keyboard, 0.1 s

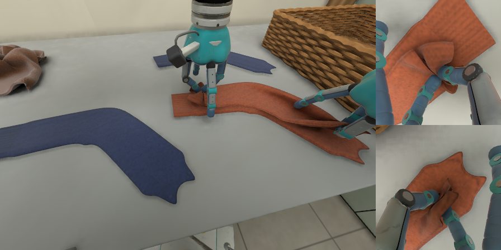R 280 191 146, 21 96 17, -75 27 -61, 0, tips 0 -9 122, 76 0 122, 0 5 118, -77 0 122. L 34 194 260, -1 100 0, -99 -1 -16, 0, tips 0 8 121, 76 0 122, 0 -4 119, -76 0 122. Base. Head 9 52. Camera 223, 0 78 62, 100 0 0

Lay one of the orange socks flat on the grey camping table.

R> a1 f1 s2 x1 L> f2 s3
